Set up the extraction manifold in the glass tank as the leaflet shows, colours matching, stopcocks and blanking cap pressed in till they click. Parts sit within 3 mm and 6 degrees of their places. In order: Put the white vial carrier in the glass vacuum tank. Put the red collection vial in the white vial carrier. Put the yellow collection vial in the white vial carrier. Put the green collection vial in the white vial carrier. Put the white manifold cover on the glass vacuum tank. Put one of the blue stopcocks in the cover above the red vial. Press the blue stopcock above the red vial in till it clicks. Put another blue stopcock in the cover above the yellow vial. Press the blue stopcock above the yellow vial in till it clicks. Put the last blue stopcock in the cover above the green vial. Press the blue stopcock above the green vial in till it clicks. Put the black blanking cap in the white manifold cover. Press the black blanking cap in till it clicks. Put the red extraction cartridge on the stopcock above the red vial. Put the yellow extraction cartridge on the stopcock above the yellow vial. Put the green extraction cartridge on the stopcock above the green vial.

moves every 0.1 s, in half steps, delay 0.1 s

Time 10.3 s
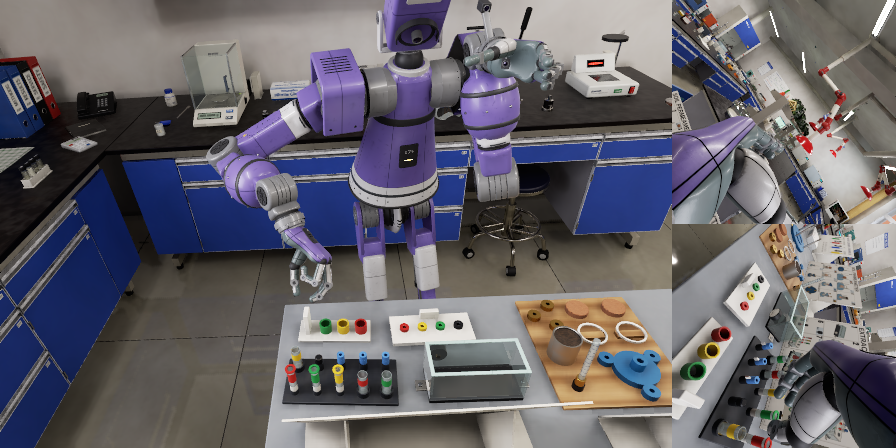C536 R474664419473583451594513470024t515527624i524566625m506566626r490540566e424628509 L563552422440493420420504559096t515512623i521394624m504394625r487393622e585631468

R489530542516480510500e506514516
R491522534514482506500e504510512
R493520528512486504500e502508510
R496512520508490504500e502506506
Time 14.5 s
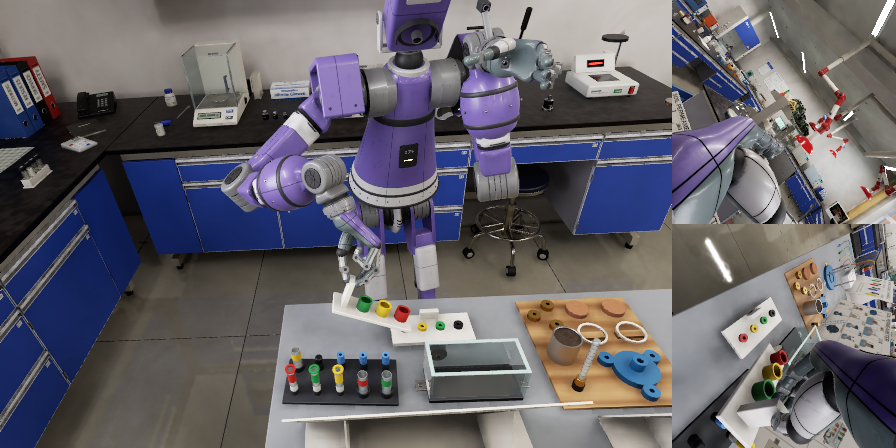C536 R502653416472579445595530496007t515536623i524558625m506557625r490543555e440635481 L563552422441492420420504559096t515512623i521394624m504394625r487393622e585631468

R591476460486494504500
R589476462486494506500
R589476462486492506500
R589480460486492504500
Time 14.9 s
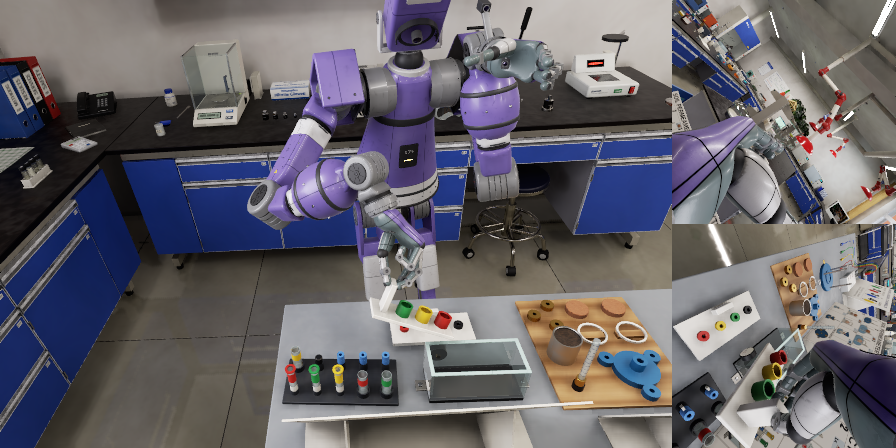C536 R522648406472572436594534497007t515536623i524558625m506557625r490543555e457639466 L563552422441493420420504559096t515512623i521394624m504394625r487393622e585631468

R589482460486494504500
R589488462486494504500
R579498466488494504500
R550518479492494502500
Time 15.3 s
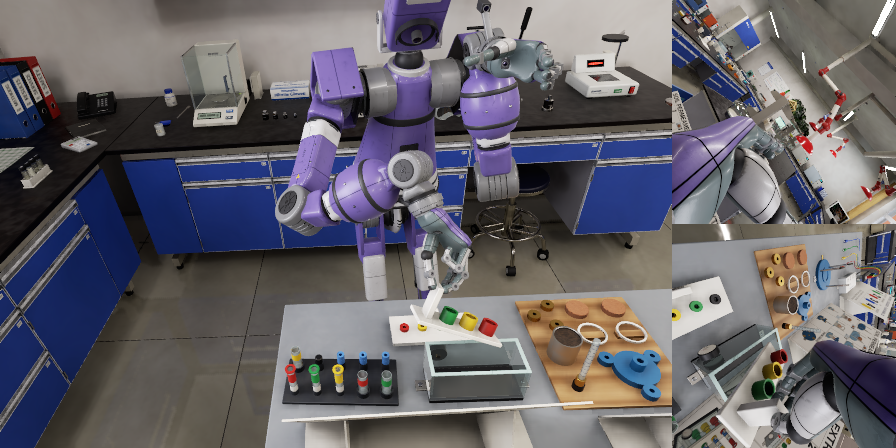C536 R541644397472564428592538498007t515535623i524558625m506557625r490543555e475637456 L563552422441493420420504559096t515512623i521394624m504394625r487393622e585631468

R520530492
R502524500
R498508500498500498500
hold
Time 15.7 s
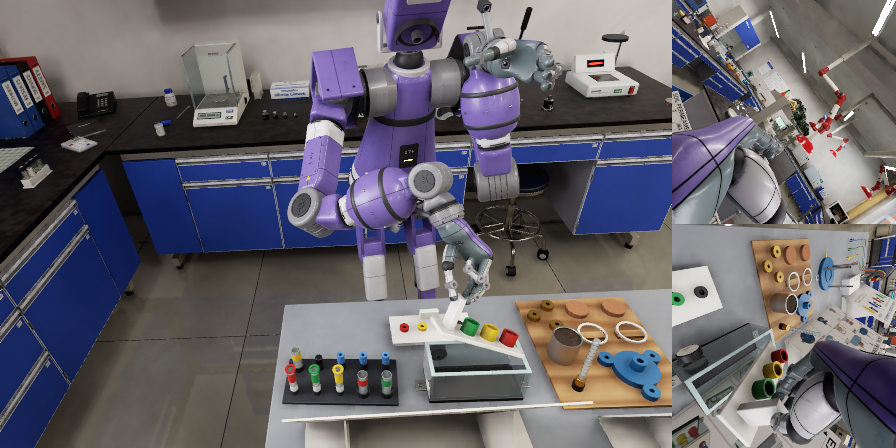C536 R548648394473561426592540499007t515535623i524557625m506557625r490543555e480638456 L563552422440493420420504559096t515512623i521394624m504394625r487393622e585631468

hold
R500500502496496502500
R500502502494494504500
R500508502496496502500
